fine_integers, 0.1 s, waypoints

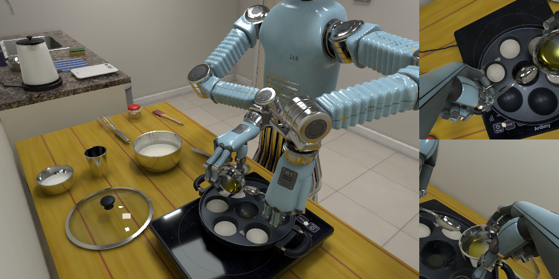R 479 175 949, 15 15 -98, 99 5 16, 83, tips 16 35 127, 27 137 127, 7 132 127, -10 65 58, -22 62 51. L 438 339 968, -74 -24 -63, -61 -15 78, 0, tips 20 -97 119, 27 -109 127, 7 -111 128, -10 -63 64, -21 -62 56. Camera 902 665 1458, -51 -69 -52, -81 59 0
47942,17475,94903,21410,22674,3352,8338,1611,3457,12701,2663,13669,12664,698,13219,12667,-960,6457,5753,-2177,6232,5089,43803,33910,96811,18516,-14150,-6289,0,2024,-9720,11867,2675,-10936,12717,724,-11098,12754,-973,-6304,6416,-2122,-6164,5648

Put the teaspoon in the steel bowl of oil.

47639,19190,94620,22293,23281,4302,6744,1686,4496,12881,2558,12681,12682,717,12425,12577,-983,6496,5745,-2106,6226,5069,43940,33649,97261,18752,-14011,-6791,0,2045,-9982,11764,2626,-10598,12643,706,-11043,12729,-1004,-6261,6478,-1961,-6114,5742
